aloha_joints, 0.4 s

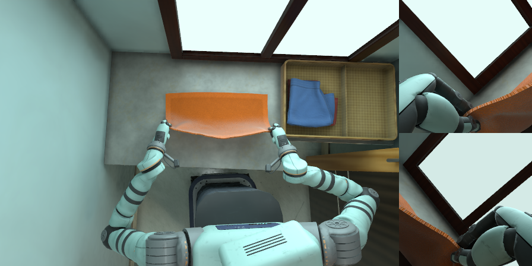R joints 18 47 -44 140 16 -88 87, 406 -147 881, 39 7 -92, 91 13 40, 0, tips 13 33 104, 18 41 105, 4 38 105. L joints 0 42 -9 133 37 -64 50, 437 244 882, 36 -16 -92, -92 12 -38, 0, tips 12 -31 105, 18 -42 106, 4 -40 106. Torso joints 243. Base. Camera 280 139 1989, 11 -1 -99, -5 -100 0
[0.005, 0.740, -0.157, 2.327, 0.638, -1.116, 0.878, 0.00, 0.012, -0.031, 0.105, 0.018, -0.042, 0.106, 0.004, -0.040, 0.106, 0.322, 0.819, -0.760, 2.448, 0.285, -1.542, 1.515, 0.00, 0.013, 0.033, 0.104, 0.018, 0.041, 0.105, 0.004, 0.038, 0.105, 0.243, 0.000, 0.000, 0.000]

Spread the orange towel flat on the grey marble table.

[0.005, 0.740, -0.157, 2.327, 0.639, -1.116, 0.878, 0.00, 0.018, -0.069, 0.084, 0.015, -0.018, 0.092, 0.005, -0.027, 0.098, 0.322, 0.819, -0.760, 2.448, 0.286, -1.543, 1.515, 0.00, 0.017, 0.066, 0.085, 0.015, 0.018, 0.091, 0.005, 0.026, 0.098, 0.243, 0.000, 0.000, 0.000]
